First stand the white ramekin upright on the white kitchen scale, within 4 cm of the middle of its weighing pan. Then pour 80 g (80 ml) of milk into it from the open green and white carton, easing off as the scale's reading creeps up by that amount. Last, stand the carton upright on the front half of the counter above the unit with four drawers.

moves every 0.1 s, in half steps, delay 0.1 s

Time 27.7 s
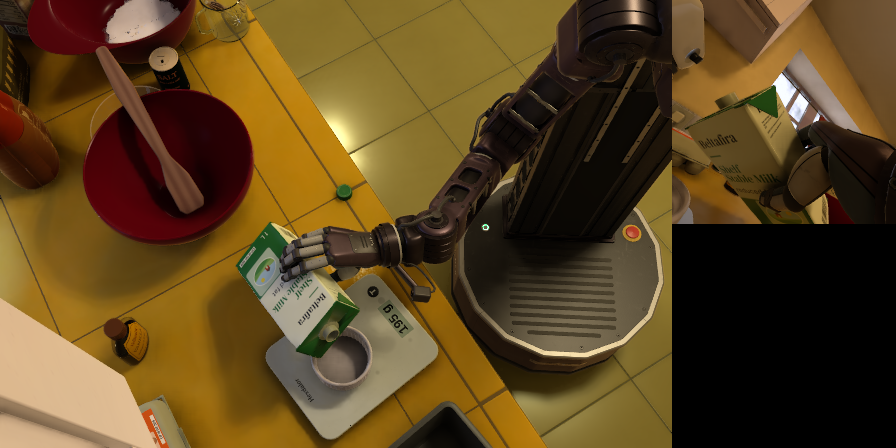C566 R478747335418548470450413498052t514508605i517573606m503573606r489573602l477574592e561763404

R500504504509498512500
R503502504508498511500
R503500504507500508500
R501496503505500507500l500498500
R502494501503500506500
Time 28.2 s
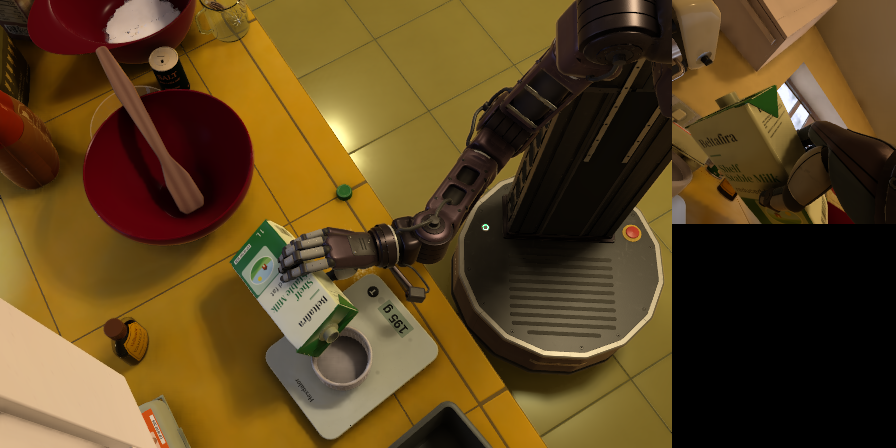C566 R477749336414543473458410491052t515508605i517572606m503573606r489573602l477572591e560762407

hold
R503496502
Rr501496500l500497501
hold
hold
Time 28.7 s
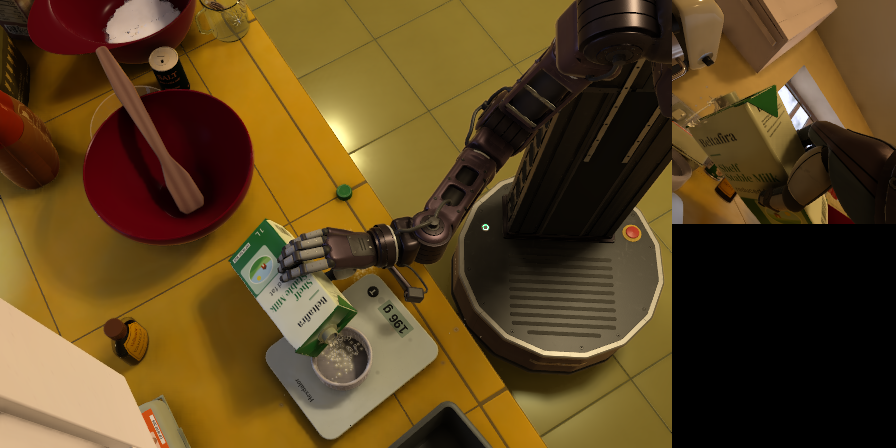C566 R476749336413542473460409490052t515508605i517572606m503572606r490572602l477571592e560762407

R504494500501500503500l500499500
R504494500503500504500
R503494502503500504500
R503494502503500504500
R503492502502500505500
